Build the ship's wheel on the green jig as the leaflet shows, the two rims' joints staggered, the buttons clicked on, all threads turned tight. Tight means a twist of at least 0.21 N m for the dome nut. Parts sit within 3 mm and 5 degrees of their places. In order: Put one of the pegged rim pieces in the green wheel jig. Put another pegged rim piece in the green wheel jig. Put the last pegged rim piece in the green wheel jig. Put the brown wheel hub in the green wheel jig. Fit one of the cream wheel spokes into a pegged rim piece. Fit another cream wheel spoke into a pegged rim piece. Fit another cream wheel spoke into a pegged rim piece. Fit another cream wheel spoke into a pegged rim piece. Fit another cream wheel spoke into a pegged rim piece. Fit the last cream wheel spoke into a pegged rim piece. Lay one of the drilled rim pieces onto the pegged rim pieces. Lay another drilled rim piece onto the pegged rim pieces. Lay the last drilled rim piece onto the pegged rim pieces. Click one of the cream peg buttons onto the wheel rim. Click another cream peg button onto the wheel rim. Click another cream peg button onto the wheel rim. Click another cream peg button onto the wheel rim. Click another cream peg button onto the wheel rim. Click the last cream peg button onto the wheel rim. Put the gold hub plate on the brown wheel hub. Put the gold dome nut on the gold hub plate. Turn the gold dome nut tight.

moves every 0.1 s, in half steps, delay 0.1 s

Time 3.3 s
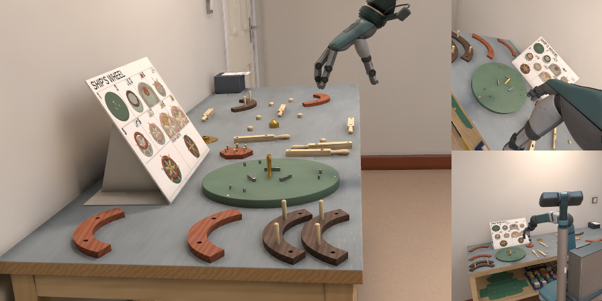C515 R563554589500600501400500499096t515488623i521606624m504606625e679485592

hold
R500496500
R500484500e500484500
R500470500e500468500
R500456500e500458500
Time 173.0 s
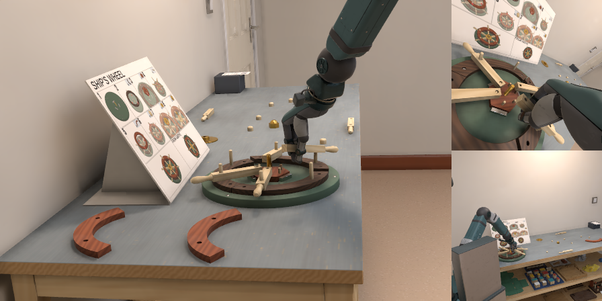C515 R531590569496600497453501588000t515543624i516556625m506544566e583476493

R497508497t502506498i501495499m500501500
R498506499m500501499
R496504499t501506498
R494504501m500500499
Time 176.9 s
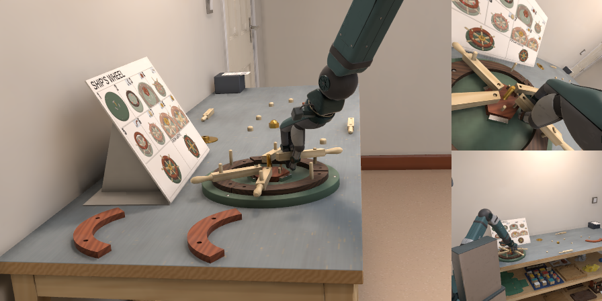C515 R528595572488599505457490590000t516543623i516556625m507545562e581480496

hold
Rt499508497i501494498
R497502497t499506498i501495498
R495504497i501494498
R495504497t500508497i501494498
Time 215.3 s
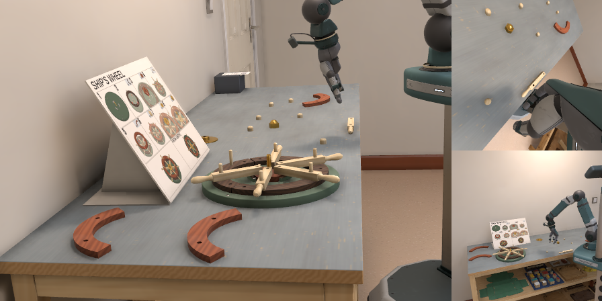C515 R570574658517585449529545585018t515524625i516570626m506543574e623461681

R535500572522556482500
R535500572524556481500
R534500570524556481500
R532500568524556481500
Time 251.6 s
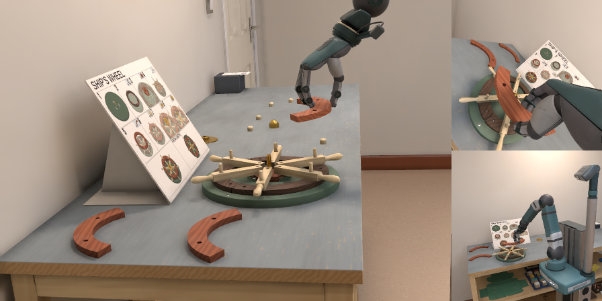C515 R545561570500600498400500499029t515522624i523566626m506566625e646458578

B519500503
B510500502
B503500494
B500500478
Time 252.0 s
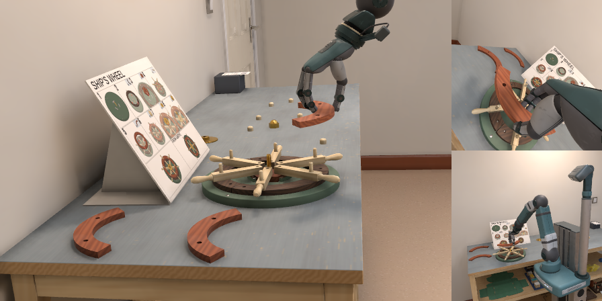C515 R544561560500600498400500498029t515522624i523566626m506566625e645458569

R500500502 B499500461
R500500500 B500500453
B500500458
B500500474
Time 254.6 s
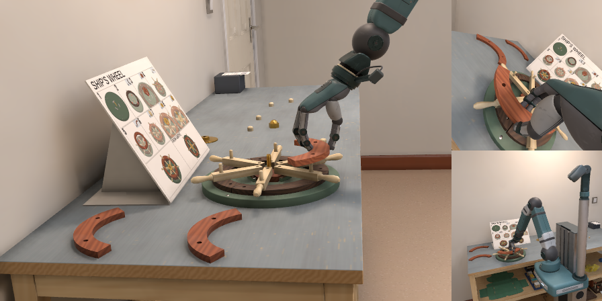C515 R541582561498600496400498502029t514522624i524566625m506566625e629463568

R500498533504502499500
R502500532504502499500
R502500522502502500500
R501500512
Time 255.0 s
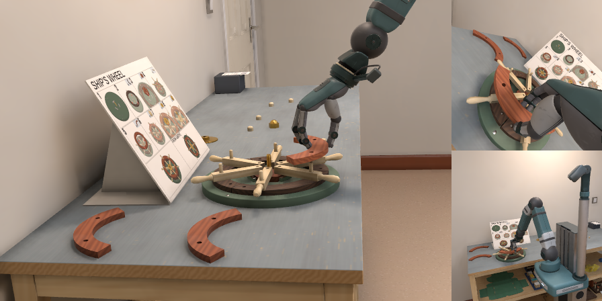C515 R542582566499600498400499502029t514522624i524566625m506566625e629463570

R500500508
hold
R499500502500500500500
hold
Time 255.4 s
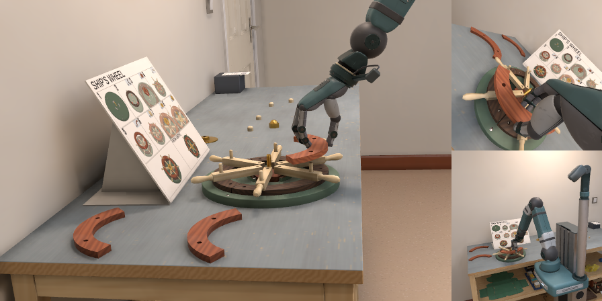C515 R542582568499600499400499503029t514522624i524566625m506566625e629463570

hold
hold
Rt503523494m499489495
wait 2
R502504500500502498500
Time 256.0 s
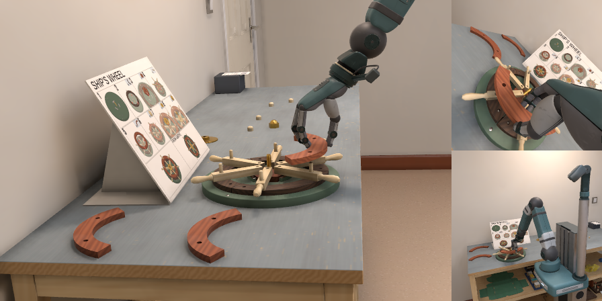C515 R542582568499600499400499503029t515522624i524566625m506566625e629463570

R502508500498502499500
R500514500498502500500
R500518500
R500516502
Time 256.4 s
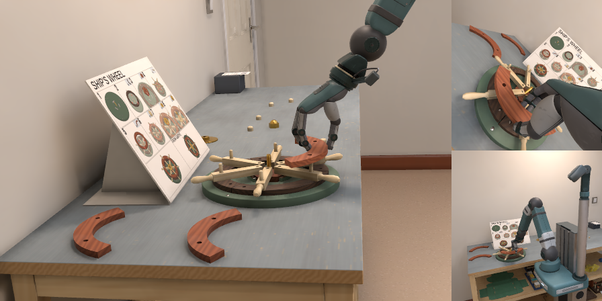C515 R542584568499600498400499505029t515522624i524566625m506566625e628464570

R500512500
R500508500
hold
hold
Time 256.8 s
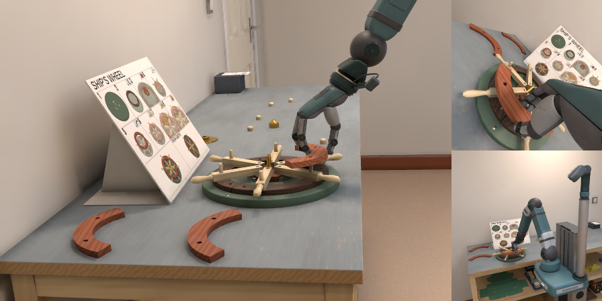C515 R542586568499600498400499505029t515522624i524566625m506566625e626465570

hold
hold
hold
R500502502
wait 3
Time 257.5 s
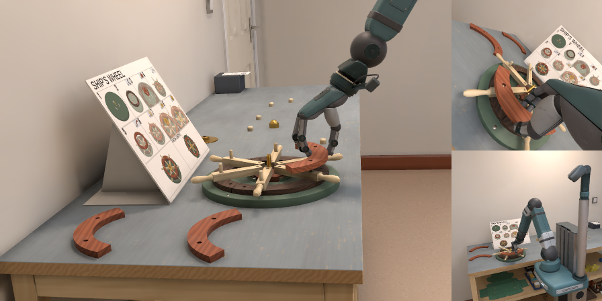C515 R542587568499600498400499505029t515522624i524566625m506566625e625465570

hold
hold
R500498500
R500498502
R500498502
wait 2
R500504500500500498500
R500510500
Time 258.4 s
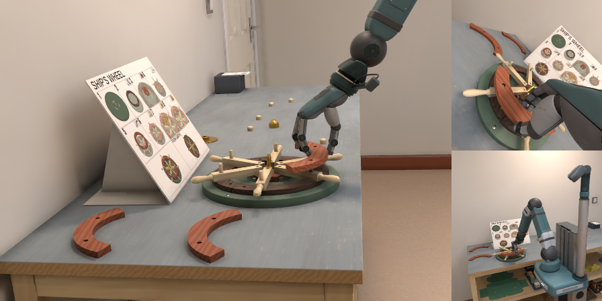C515 R542587568499600498400500505029t515522624i524566625m506566625e625465571

R500512500
R500512500
R500510502
R500508502
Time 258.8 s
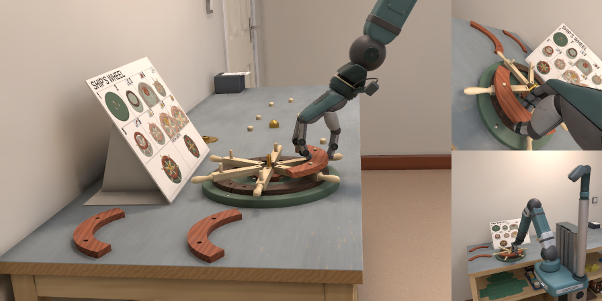C515 R542589568500600498400500504029t515522624i524566625m506566625e624466571

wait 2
Rt503518496i499491498m500492497
Rt501506499i500497499m500497499
Rt500499500i500501500m500501500
Rt500497500i500503500m500503500
Rt500495500i500505500m500505500
Rt500493500i500510500m500510500
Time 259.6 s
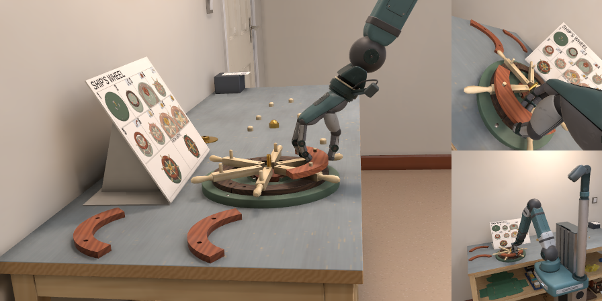C515 R542590568500600498400500505033t514520625i524568625m506568625e623466571

Rt500497500i500508500m500508500
hold
R498494499i500501500
R495472495t501501500
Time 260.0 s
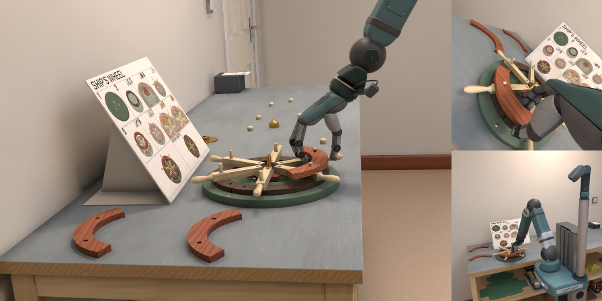C515 R542590568500600498400500505047t514515624i524577625m506577625e623466571

R487450489
R467452469496498501500
R446470450494498500500
R431484439492498500500
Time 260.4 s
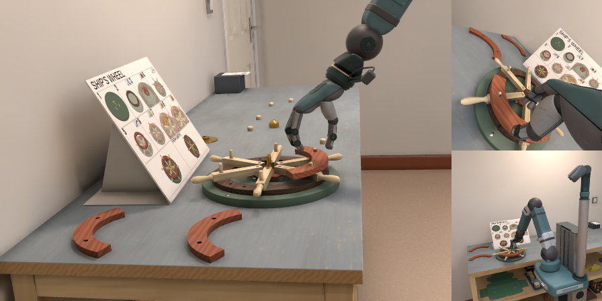C515 R539582565500600496400500504046t515516624i524577625m506577625e626464570

R430486437492500500500
R432486437492500502500
R435486438492500502500
R440488443492502502500
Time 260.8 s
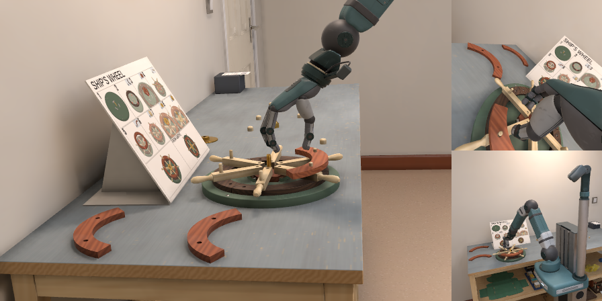C515 R524579552500600491400501503046t515516624i524577625m506577625e619469566

R449490453492502502500
R470494470
hold
hold
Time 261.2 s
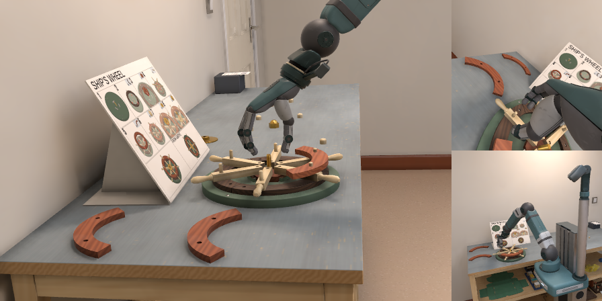C515 R514577542500599486400500504046t515516624i524577625m506577625e613473562

hold
hold
B501500500
B508500500
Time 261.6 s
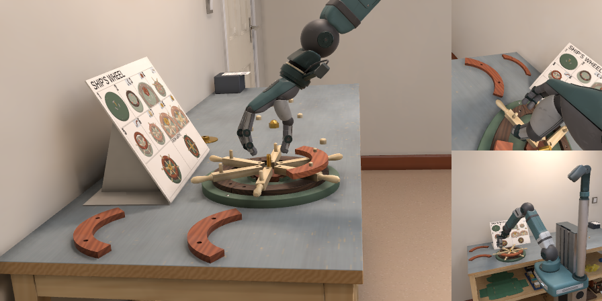C515 R514577542499599486400500504046t515516624i524577625m506577625e613473562

B522500499
B537500498
B549500498
B556500498
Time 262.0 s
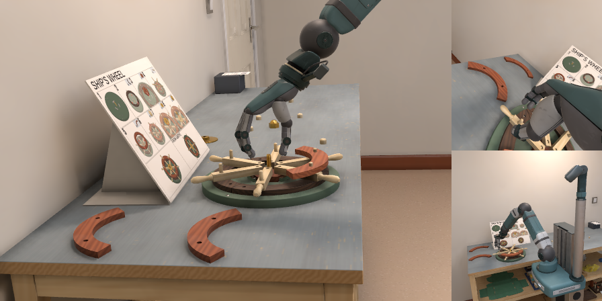C515 R512577535499599486400500504046t515516624i524577625m506577625e612473554

B559500498
B557500497
B549500498
B537500498
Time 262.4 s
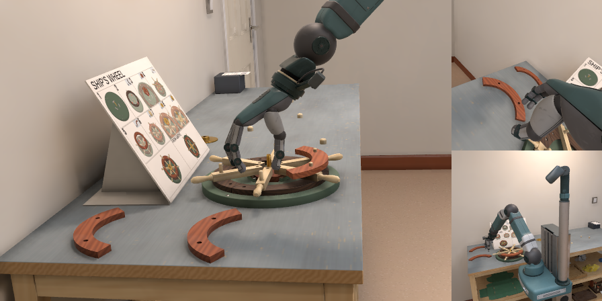C515 R506577512499599486400500505046t515516624i524577625m506577625e606473531

B522500499
hold
hold
hold
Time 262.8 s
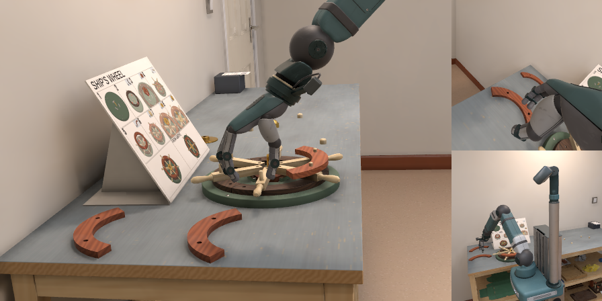C515 R504577502499599486400500505046t515516624i524577625m506577625e604473521

hold
hold
hold
R467516494t500499500i500502500m500501500
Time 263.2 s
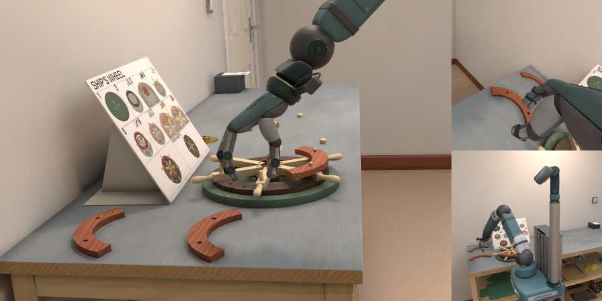C515 R504577502499599486400500505046t515516624i524577625m506577625e604473521

R434532486
R415546482
R413546483500498500500
R426540484
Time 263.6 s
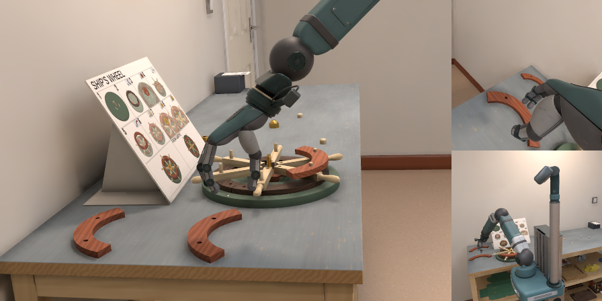C515 R492582500500599486400500505048t515516624i524578625m506578625e595482520

R439532487
R459520492
R474512494
R485508498
